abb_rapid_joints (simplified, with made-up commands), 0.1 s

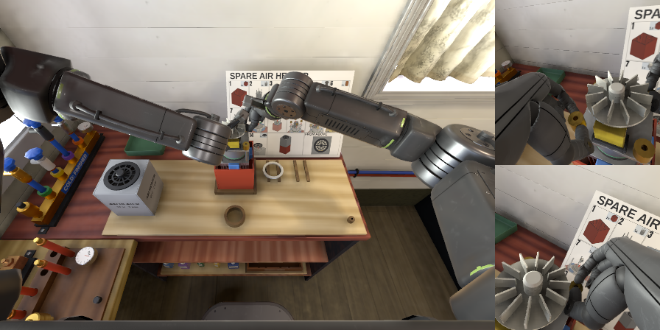R joints 75 31 -79 98 54 -58 73, 575 5 1023, -6 42 -91, 99 11 -1, 0, tips 13 30 91, 15 49 92, 5 37 62, -8 34 55, -18 33 50. L joints 109 27 -121 122 49 -80 161, 509 70 1023, 33 -33 -88, -70 -72 1, 6, tips 15 -26 90, 15 -51 92, 6 -38 53, -9 -36 47, -18 -35 43. Torso joints 769. Base. Head 0 53. Camera 128 -1 1431, 61 0 -80, 0 -100 0
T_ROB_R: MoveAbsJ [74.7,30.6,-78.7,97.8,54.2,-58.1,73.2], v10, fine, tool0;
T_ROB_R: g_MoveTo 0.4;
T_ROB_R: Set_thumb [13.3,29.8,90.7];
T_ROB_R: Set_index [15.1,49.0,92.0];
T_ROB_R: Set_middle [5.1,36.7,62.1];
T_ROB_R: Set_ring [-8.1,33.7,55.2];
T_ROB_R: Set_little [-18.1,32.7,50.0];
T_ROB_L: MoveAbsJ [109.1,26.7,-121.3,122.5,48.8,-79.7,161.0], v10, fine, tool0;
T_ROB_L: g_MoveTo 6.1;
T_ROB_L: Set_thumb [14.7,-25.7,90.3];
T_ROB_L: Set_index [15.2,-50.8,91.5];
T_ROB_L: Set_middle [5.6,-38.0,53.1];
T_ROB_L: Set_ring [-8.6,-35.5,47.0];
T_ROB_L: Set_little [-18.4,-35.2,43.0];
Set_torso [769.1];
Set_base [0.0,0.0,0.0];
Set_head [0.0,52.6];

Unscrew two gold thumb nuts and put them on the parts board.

T_ROB_R: MoveAbsJ [73.8,30.9,-79.5,95.5,57.2,-53.3,66.6], v100, fine, tool0;
T_ROB_R: Set_thumb [13.7,30.3,90.4];
T_ROB_R: Set_index [15.0,49.1,91.9];
T_ROB_R: Set_middle [4.7,36.8,61.9];
T_ROB_R: Set_ring [-8.1,33.7,55.3];
T_ROB_R: Set_little [-18.0,32.7,50.1];
T_ROB_L: MoveAbsJ [108.9,26.6,-121.4,122.2,48.8,-79.5,160.9], v20, fine, tool0;
T_ROB_L: g_MoveTo 0.0;
T_ROB_L: Set_thumb [15.6,-35.7,86.0];
T_ROB_L: Set_index [17.0,-40.9,86.3];
T_ROB_L: Set_ring [-8.9,-34.8,47.6];
T_ROB_L: Set_little [-18.1,-35.3,43.1];
Set_base [0.0,0.1,0.0];
